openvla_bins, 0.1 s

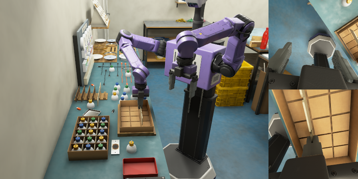R 35 98 1350, -1 90 44, -100 2 -5, 2. L 205 3 995, -1 90 44, -70 -32 64, 94. Base. Camera 778, 1 -90 -44

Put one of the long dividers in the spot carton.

128 134 131 128 128 128 0 128 128 128 128 128 128 255 128 128 128
